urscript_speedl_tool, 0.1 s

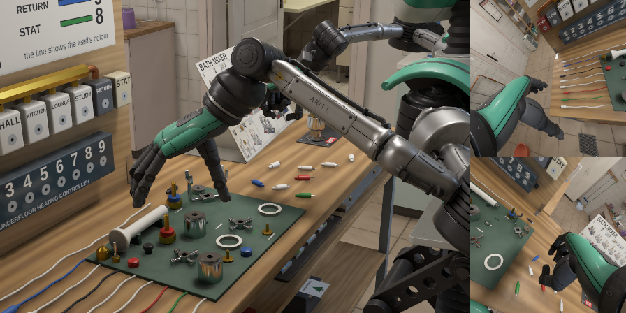R 106 456 1391, 1 100 0, -89 1 45, 12, tips 17 28 106, 17 67 108, 6 43 75, -10 40 66, -21 39 59. L -75 375 816, -1 100 0, 100 1 -2, 96, tips 15 12 123, 21 -106 124, 4 -106 125, -13 -107 122, -28 -104 102. Base. Camera 648, 0 36 93, 100 0 0

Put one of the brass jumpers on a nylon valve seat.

speedl(in_tool([0.234, -0.015, -0.008, -0.01, 0.04, -0.26]), a=5) # right
rq_move(222) # right
set_thumb([0.000, 0.000, 0.000]) # right
set_index([0.000, 0.000, 0.000]) # right
set_middle([0.000, 0.000, 0.000]) # right
set_ring([0.000, 0.000, 0.000]) # right
set_little([0.000, 0.000, 0.000]) # right
speedl(in_tool([0.000, 0.000, 0.000, 0.00, 0.00, 0.00]), a=5) # left
rq_move(0) # left
set_thumb([0.000, 0.000, 0.000]) # left
set_index([0.000, 0.000, 0.000]) # left
set_middle([0.000, 0.000, 0.000]) # left
set_ring([0.000, 0.000, 0.000]) # left
set_little([0.000, 0.000, 0.000]) # left
set_base([0.000, 0.000, 0.00])
